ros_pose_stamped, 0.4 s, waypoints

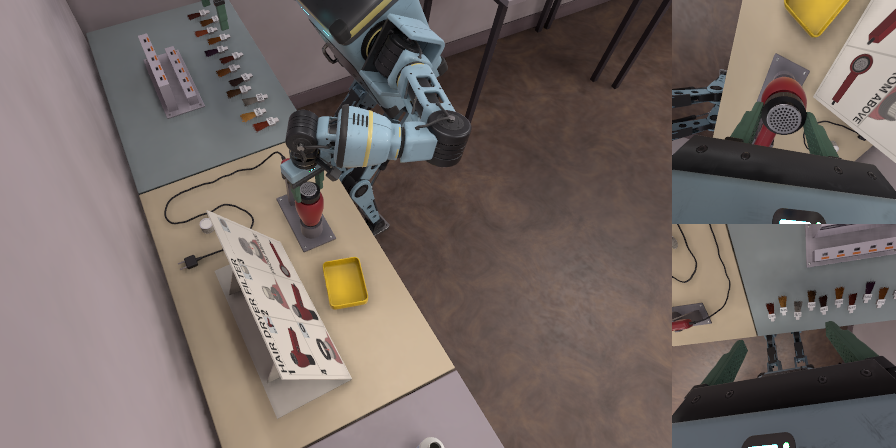R 423 -92 384, 0 0 -100, 0 -100 0, 110. L 439 413 193, 0 0 -100, 99 11 0, 56. Base. Camera 748 1063 1165, -27 -46 -84, -85 52 -1
right_pose: {position: {x: 0.4225, y: -0.0918, z: 0.3841}, orientation: {x: -1.000, y: 0.001, z: 0.000, w: 0.000}}
right_gripper: {position: 0.1100}
left_pose: {position: {x: 0.4385, y: 0.4132, z: 0.1925}, orientation: {x: 0.666, y: 0.746, z: -0.002, w: 0.001}}
left_gripper: {position: 0.0564}
base: {forward: 0.0000, left: 0.0000, turn_left: 0.000}

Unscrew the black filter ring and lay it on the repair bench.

right_pose: {position: {x: 0.4224, y: -0.0907, z: 0.3850}, orientation: {x: -1.000, y: 0.001, z: 0.000, w: 0.000}}
left_pose: {position: {x: 0.4385, y: 0.4131, z: 0.1992}, orientation: {x: 0.428, y: 0.904, z: -0.002, w: 0.001}}
left_gripper: {position: 0.0467}
base: {forward: 0.0001, left: 0.0001, turn_left: 0.000}
